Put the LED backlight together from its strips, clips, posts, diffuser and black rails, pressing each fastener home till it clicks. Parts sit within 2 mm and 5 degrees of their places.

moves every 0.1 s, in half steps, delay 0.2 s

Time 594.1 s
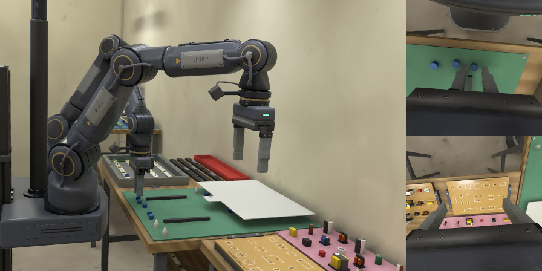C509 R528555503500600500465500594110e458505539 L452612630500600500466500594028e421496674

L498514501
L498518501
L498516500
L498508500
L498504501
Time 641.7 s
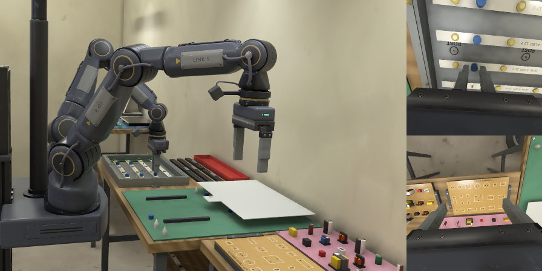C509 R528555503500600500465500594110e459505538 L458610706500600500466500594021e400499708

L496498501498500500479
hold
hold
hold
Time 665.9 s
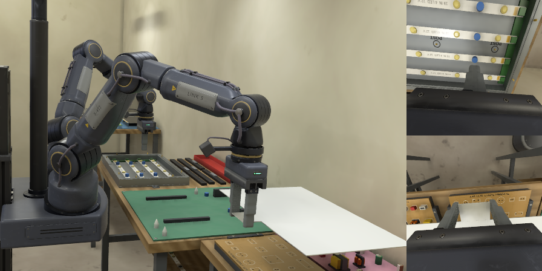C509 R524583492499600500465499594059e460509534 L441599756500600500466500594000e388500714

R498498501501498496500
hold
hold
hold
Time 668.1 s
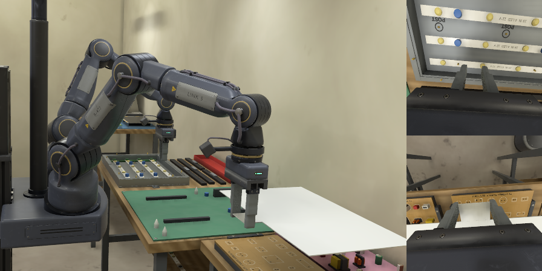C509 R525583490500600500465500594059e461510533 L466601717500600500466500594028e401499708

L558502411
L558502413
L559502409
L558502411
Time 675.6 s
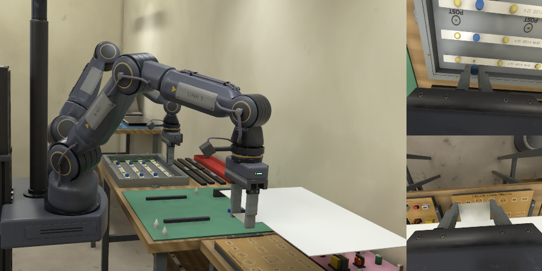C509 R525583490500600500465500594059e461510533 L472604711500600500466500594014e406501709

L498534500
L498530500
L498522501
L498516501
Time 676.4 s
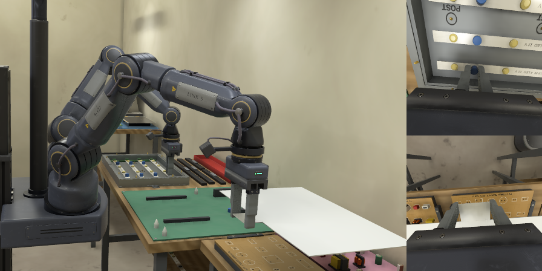C509 R525583490500600500465500594059e461510533 L472613711500600500466500594014e411505710

L498502501500500500510
L498502501500500500507
hold
hold
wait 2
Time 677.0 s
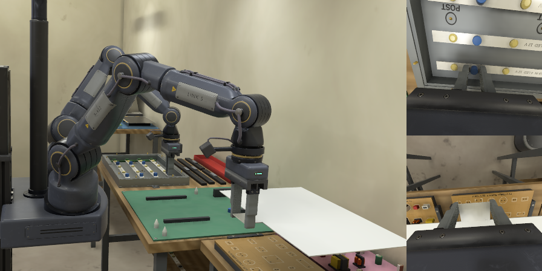C509 R525583490500600500465500594059e461510533 L472614712500600500466500594021e411505710

L498492500
L498480500
L498478501
L498486501
L498494501
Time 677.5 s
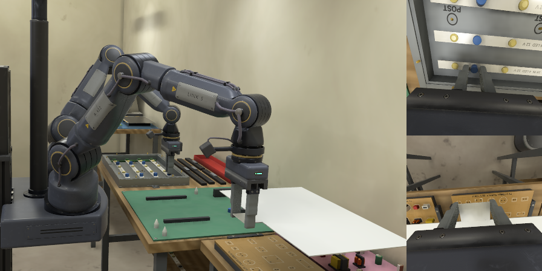C509 R525583490500600500465500594059e461510533 L472611711500600500465500594021e410504710

hold
hold
L498500500500502500479
hold
hold
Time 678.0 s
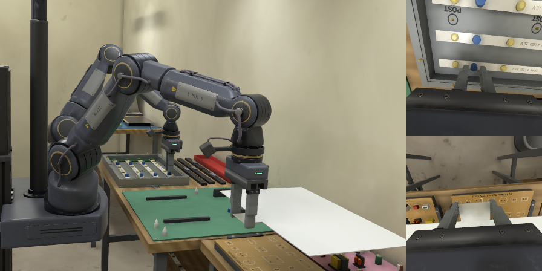C509 R525583490500600500465500594059e461510533 L471610712500600500466500594021e409503710

L498498501
hold
hold
L498500501
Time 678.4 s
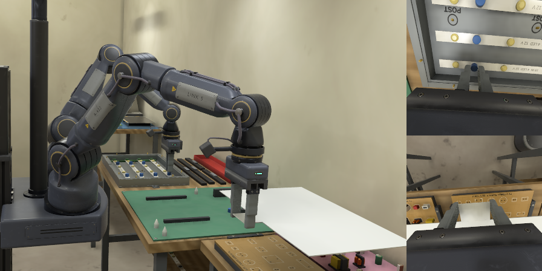C509 R525583490500600500465500594059e461510533 L471610711500600500466500594007e409504710

L498506501
L498510501
hold
L498502500
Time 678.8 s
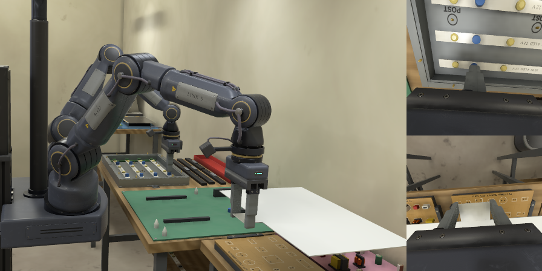C509 R525583490500600500465500594059e461510533 L471611711500600500466500594000e410504710

hold
hold
L498506501
L498510501
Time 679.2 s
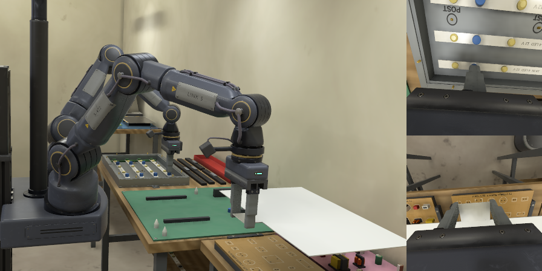C509 R525583490500600500465500594059e461510533 L472611711500600500466500594000e410504710

L498514501
L498520501
L498522501
L498524501
hold
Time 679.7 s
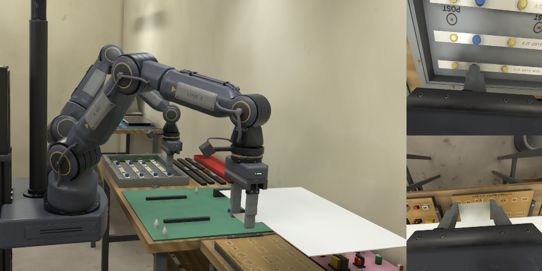C509 R525583490500600500465500594059e461510533 L472612711500600500466500594000e410504710

hold
L498504501
L499482498
L506448485
L514426468500500498528
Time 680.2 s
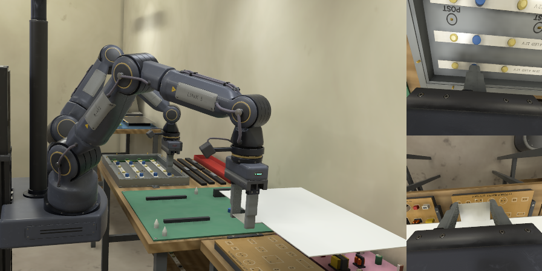C509 R525583490500600500465500594059e461510533 L472611712499600500466500594000e410504710

L530446441e506490483
L544480420
L550496409
L549500407
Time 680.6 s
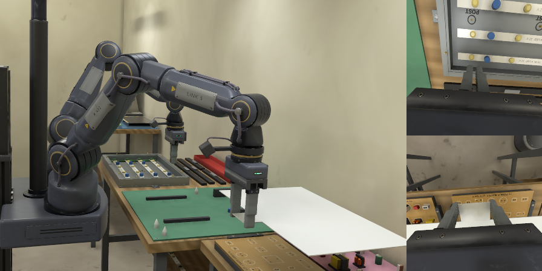C509 R525583490500600500465500594059e461510533 L477600702500600500466500594013e408501706

L549502405
L551504405
L551504407
L551504407
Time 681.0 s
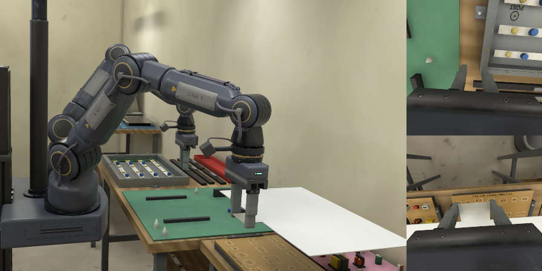C509 R525583490500600500465500594059e461510533 L488600681500600501466499594028e420503700

L551502407
L548502409
L549502407
L548502409e554540445
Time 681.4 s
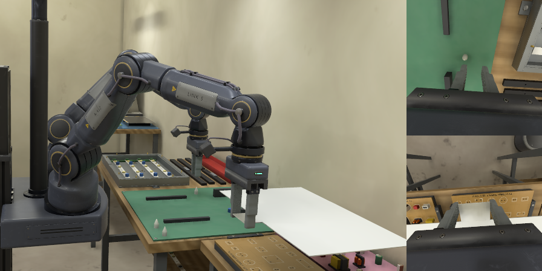C509 R525583490500600500465500594059e460510533 L498601663500600501466499594028e433508689

L551502407
L553504408
L551504405
L548502409
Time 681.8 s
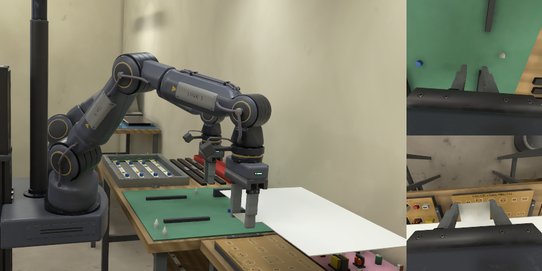C509 R525583490500600500465500594059e460510533 L511602640500600500466499594028e444516677

L548502409
L548508411
L537524431
L525538457
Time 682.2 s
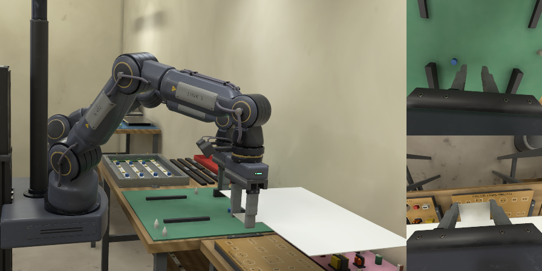C509 R525583490500600500465500594059e460509533 L521603622500600501466499594028e453529659

L513538478
L503530495
L500514502
hold
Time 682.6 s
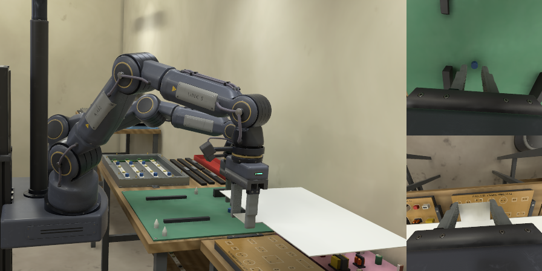C509 R525583490500600500465500594059e460509533 L527610611500600501466499594028e457544646

hold
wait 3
L496496501
hold
hold
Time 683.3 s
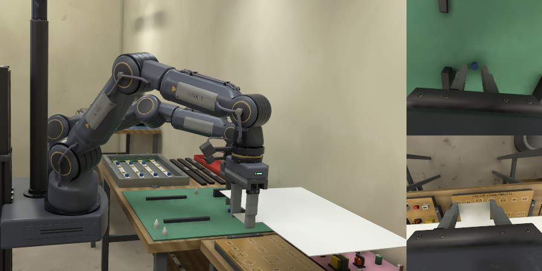C509 R525583490500600500465500594059e460509533 L528612611500600500466500594028e458544646

hold
L495502503
L493508503
L495516503
L496520501
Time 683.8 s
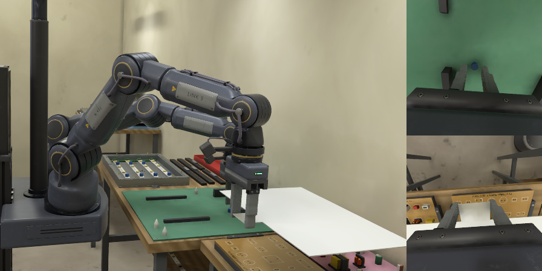C509 R525583490500600500465500594059e460509533 L527612611500600500466500594028e458544647

L498514501
hold
hold
L496498501500500500472
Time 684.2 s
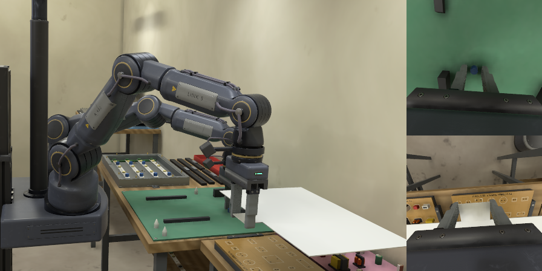C509 R525583490500600500465500594059e460509533 L527616611500600500466500594028e458545647

hold
hold
hold
hold
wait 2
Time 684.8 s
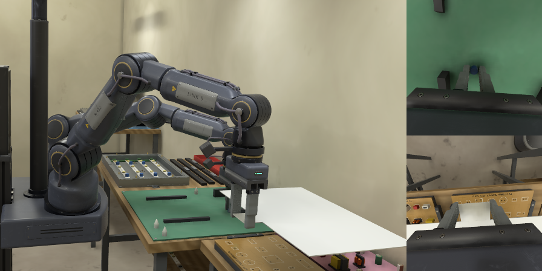C509 R525583490500600500465500594059e460509533 L527616611500600500466500594015e458545647

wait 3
L498492501
L498482501
L496466501
L495454503
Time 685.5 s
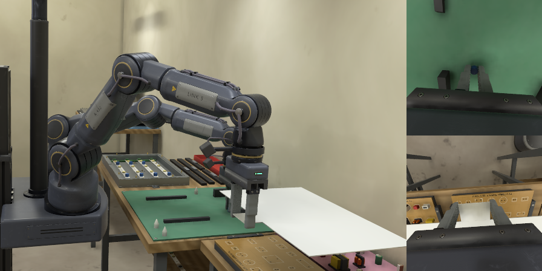C509 R525583490500600500465500594059e460509533 L527615611500600500466500594014e458545647

L490440516
L482432533
L469450561
L457478584e475428587
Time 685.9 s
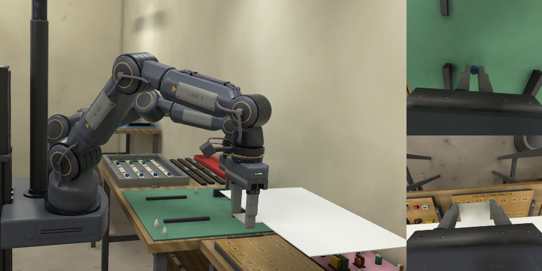C509 R525583490500600500465500594059e460509533 L526604613500600500466500594014e456540648

L451494595
L449498595
L448500597
L450502597
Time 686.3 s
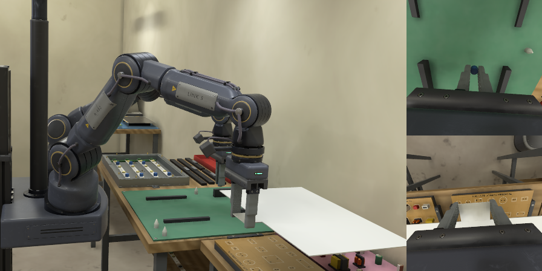C509 R525583490500600500465500594059e460509533 L517600631500600500466500594014e451524665

L450502597
L450500597
L451500595
L450502597
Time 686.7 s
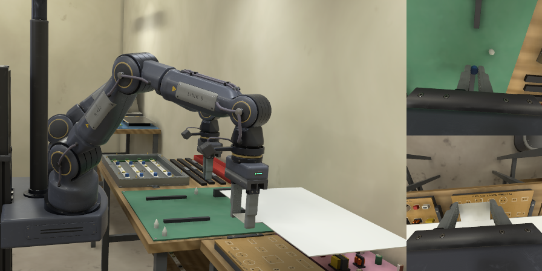C509 R525583490500600500465500594059e460510533 L507600652500600500466500594014e441514681

L451502595
L451500595e454486555
L451500593
L450502597
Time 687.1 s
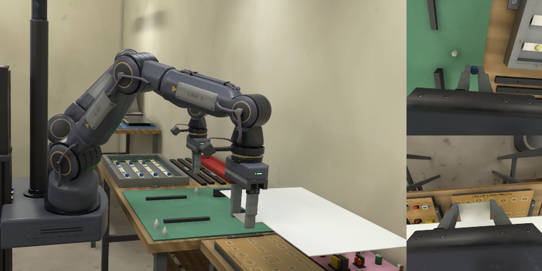C509 R525583490500600500465500594059e460510533 L497601673500600500466500594014e431508693

L450502597
L450500597
L451500595
L452502598
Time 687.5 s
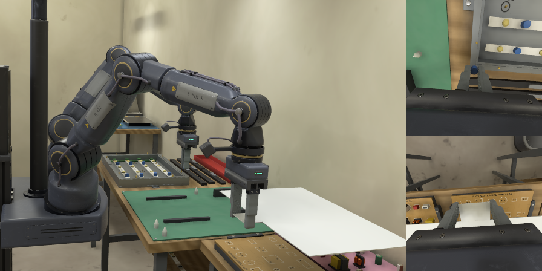C509 R525583490500600500465500594059e461510533 L487601693500600500466500594014e420505703

L453502596
L450502597
L448502597
L451500595
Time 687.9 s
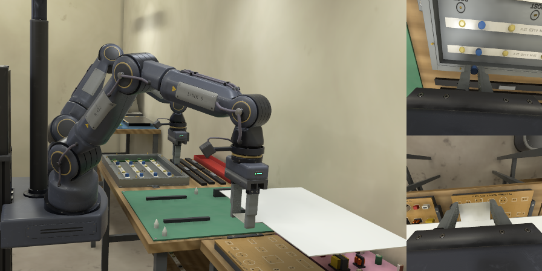C509 R525583490500600500465500594059e461510533 L478602711500600500466500594014e410503709

L453502596
L453502596
L451502593
L451500595
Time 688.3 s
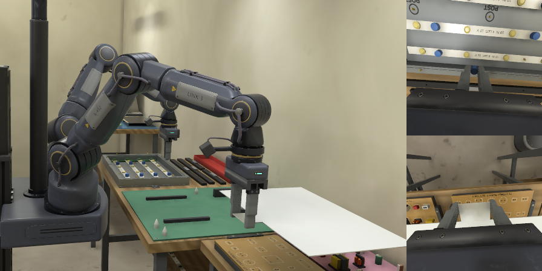C509 R525583490500600500465500594059e461510533 L467602733500600500466500594014e402503714

L455502588e481518528
L459502579
L471502555
L482500533
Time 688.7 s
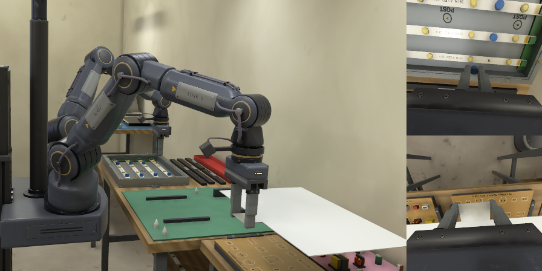C509 R525583490500600500465500594059e461510533 L456603754500600500466500594014e397506719

L492498515
L497498505
hold
hold
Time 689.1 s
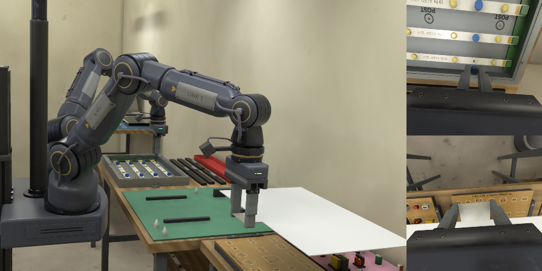C509 R525583490500600500465500594059e461510533 L453603761500600500466500594014e396508722

hold
L498500500
hold
L499500498
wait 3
L498508501
L498520501
L498530501
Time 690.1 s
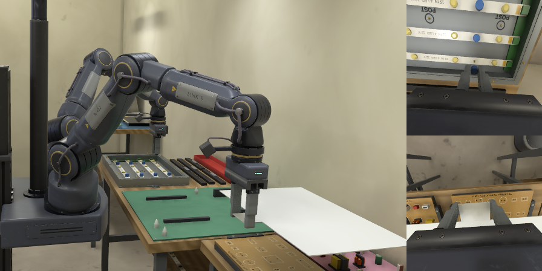C509 R525583490500600500465500594059e461510533 L453603761500600500466500594014e396508721

L500534500
L500530500
L498522500
L498516500
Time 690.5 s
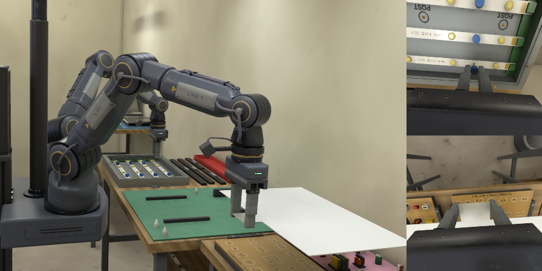C509 R525583490500600500465500594059e461510533 L454609761500600500466500594014e398510723

L498512500
L498508500
hold
hold
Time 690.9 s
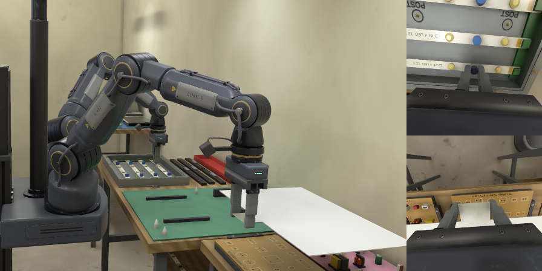C509 R525583490500600500465500594059e461510533 L454613761500600500466500594014e399511724

L498502501498500500510
L498502501498500500507
hold
hold
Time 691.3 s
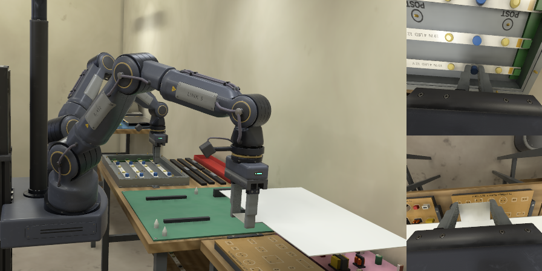C509 R525583490500600500465500594059e461510533 L454613761500600500466500594014e399511725

L498492500
L498482500
L500478500
L500486500
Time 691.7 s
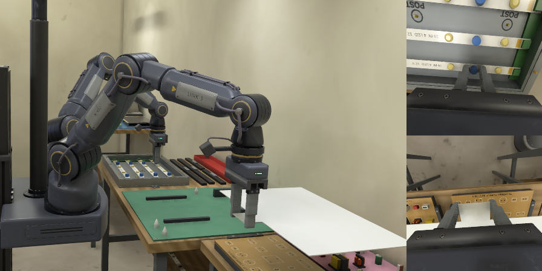C509 R525583490500600500465500594059e461510533 L453613761500600500466500594021e399511725

L498494500
hold
L498498500500500500479
hold
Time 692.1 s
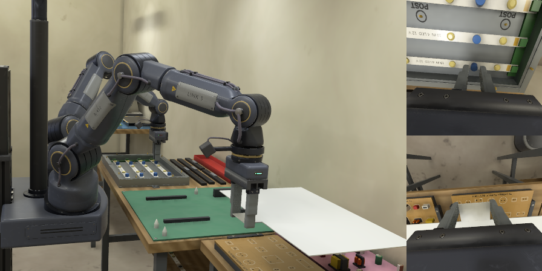C509 R525583490500600500465500594059e461510533 L454610761500600500466500594021e398510724

hold
hold
hold
hold
L498502500
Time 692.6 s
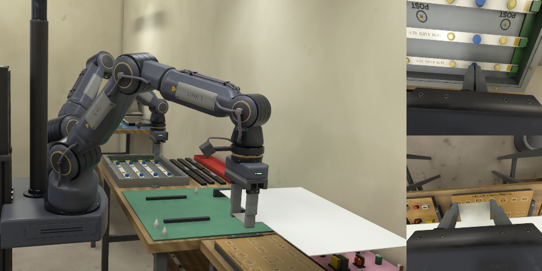C509 R525583490500600500465500594059e461510533 L454610761500600500466500594000e398510724

L498508500
L498510501
hold
hold
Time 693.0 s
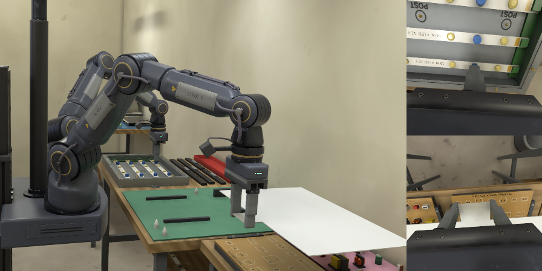C509 R525583490500600500465500594059e461510533 L454611761500600500466500594000e398511724

L498506500
L496510499
L496514499
L496520501
L496522501
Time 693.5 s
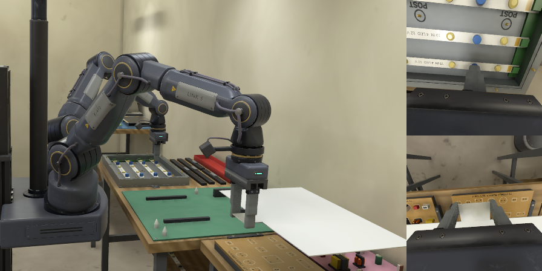C509 R525583490500600500465500594059e461510533 L454611761500600500466500594000e399511724

L496524501
hold
hold
L496504501
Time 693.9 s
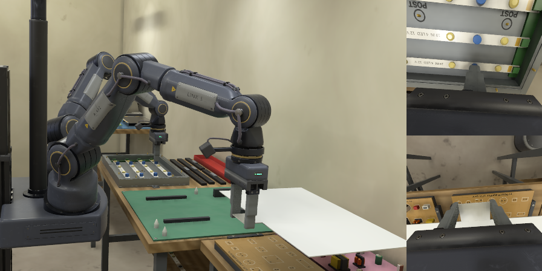C509 R525583490500600500465500594059e461510533 L454612761501600500466500594000e399511724

L497482497
L503450486
L512428468502500499526
L524444442
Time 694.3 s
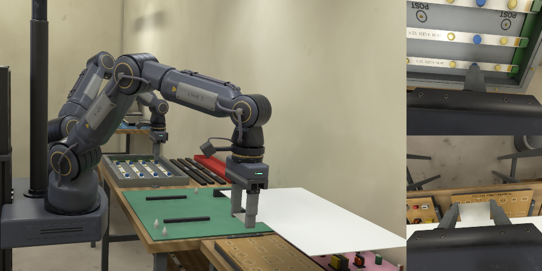C509 R525583491500600500465500594059e461510533 L454609760500600499466500594000e398510724

L534474418
L541496407
L541500407
L539502406
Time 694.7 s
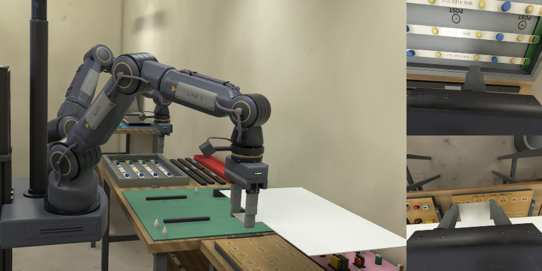C509 R525583490500600500465500594059e461510533 L460600746500600501466499594002e397504717

L539504404498500500500
L541504407
L541502407
L539502406e536504486
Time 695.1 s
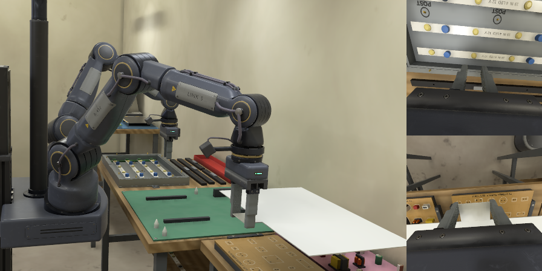C509 R525583490500600500465500594059e461510533 L469601725500600500466500594026e402502712

L539502404e541508485
L541504407
L541504407
L541502405
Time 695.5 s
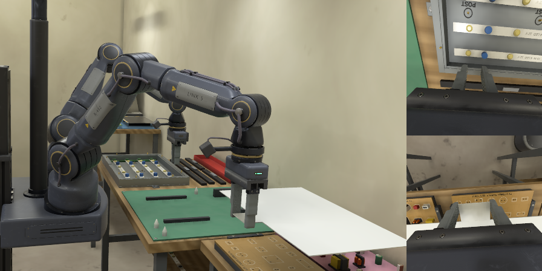C509 R525583490500600500465500594059e461510533 L478601705500600500466500594026e410502708

L541502407
L538502408
L539502406
L541502405
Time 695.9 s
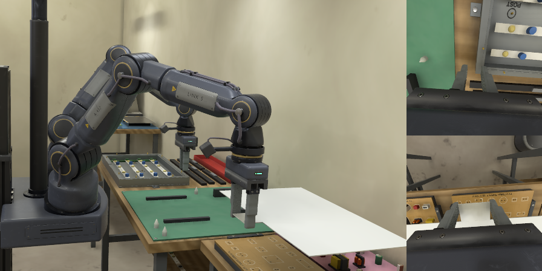C509 R525583490500600500465500594059e461510533 L488602684500600500466500594026e420504702

L540504411
L533514421
L524524442
L512528466
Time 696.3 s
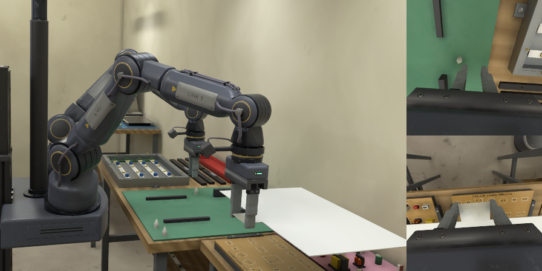C509 R525583490500600500465500594059e460510533 L497603664500600500466500594026e431508692

L503524488
L498514500
L498504501
hold
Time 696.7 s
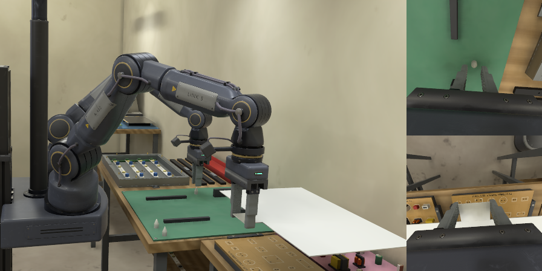C509 R525583490500600500465500594059e460510533 L499609657500600500466500594026e437511687

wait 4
L498498501
hold
hold
L498512501
L498524501e513516505
L498532501
